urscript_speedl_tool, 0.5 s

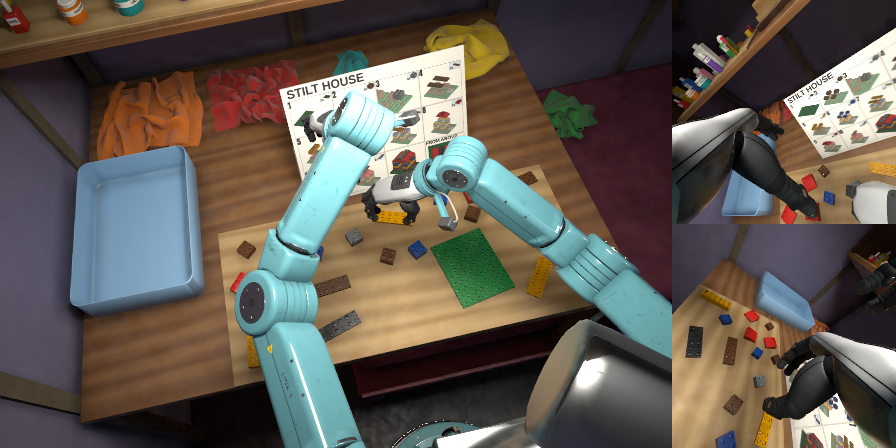R 53 859 461, 0 100 0, -96 0 29, 46, tips 15 16 124, 24 78 125, 7 77 125. L -47 712 509, 0 100 -1, 58 -1 -82, 96, tips 15 12 123, 21 -106 124, 4 -106 125. Base. Camera 1851, -6 89 46, 100 7 0

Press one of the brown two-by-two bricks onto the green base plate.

speedl(in_tool([0.001, -0.001, 0.090, 0.00, 0.00, 0.00]), a=5) # right
rq_move(132) # right
set_thumb([0.000, 0.000, 0.000]) # right
set_index([0.000, 0.000, 0.000]) # right
set_middle([0.000, 0.000, 0.000]) # right
speedl(in_tool([0.000, -0.001, 0.090, 0.00, 0.00, 0.00]), a=5) # left
rq_move(0) # left
set_thumb([0.000, 0.000, 0.000]) # left
set_index([0.000, 0.000, 0.000]) # left
set_middle([0.000, 0.000, 0.000]) # left
set_base([0.000, 0.000, 0.000])
